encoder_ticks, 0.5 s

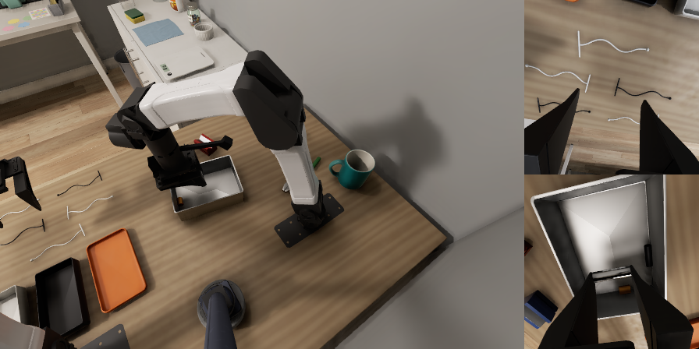R joints 46 18 92 73 91 -32, 290 -102 85, -3 -5 -100, -98 22 2, 44. L joints 1 24 76 79 90 1, 396 295 117, 1 0 -100, 0 100 0, 75. Camera -101 -39 633, 47 -30 -83, -55 -84 0
2567,2258,3094,2877,3082,1686,44,2056,2321,2915,2952,3070,2056,75

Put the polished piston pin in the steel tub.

2569,2258,3117,2854,3082,1696,34,2056,2321,2915,2952,3070,2056,75
